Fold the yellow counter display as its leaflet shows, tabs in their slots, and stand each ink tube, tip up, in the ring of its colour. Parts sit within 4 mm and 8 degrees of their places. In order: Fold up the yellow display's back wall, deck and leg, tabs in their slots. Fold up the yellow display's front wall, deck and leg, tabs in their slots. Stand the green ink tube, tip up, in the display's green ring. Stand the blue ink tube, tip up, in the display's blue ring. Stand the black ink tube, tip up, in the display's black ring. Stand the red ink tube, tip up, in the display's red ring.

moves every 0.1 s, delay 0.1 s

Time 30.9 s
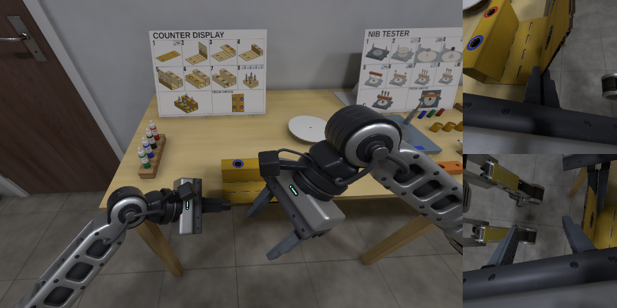C545 R511583283454587482463500593066e597571275 L497603308580551531505546411002e412597236 E500545

R494498524500515500500
R493498528500517500500
R494500529500516500500 L501501500499500500500
R495502531500513500500
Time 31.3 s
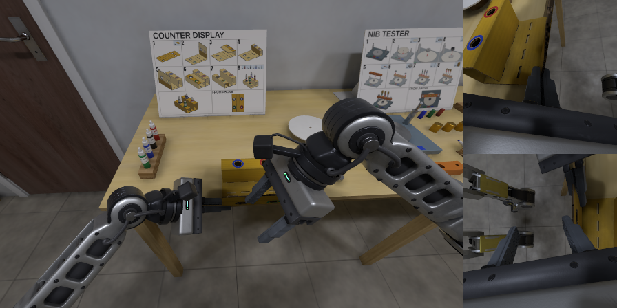C545 R509582291451587490480500598066e595571277 L497603309580551531505546411002e412597236 E500545

R496505531500509500500
R497510531
R498515529
R499519524 L500502500
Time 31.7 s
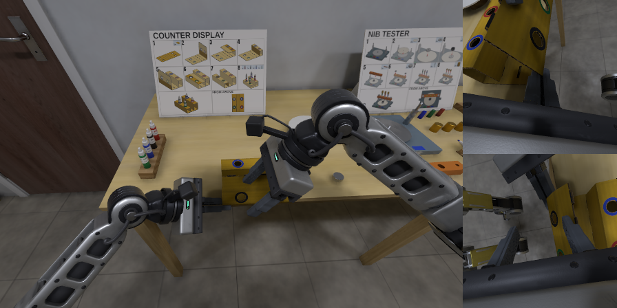C545 R507584304450587496493500600066e592571280 L497603309580551531506545411002e412597236 E500545

R500521519
R500522512
R500521506
R500518501
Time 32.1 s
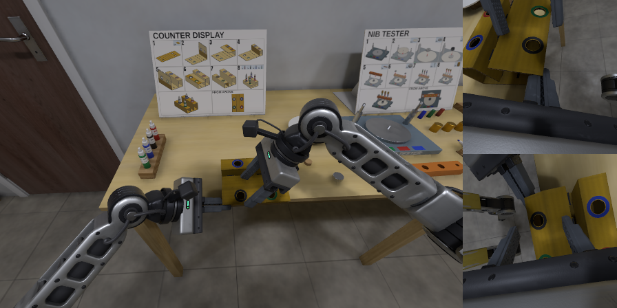C545 R507592312450586496493500600066e591573279 L497603309580551531506545411002e412597237 E500545

R500516497
R500512496499501499500
R500509496499501499478e499506496
R500507497e499505496
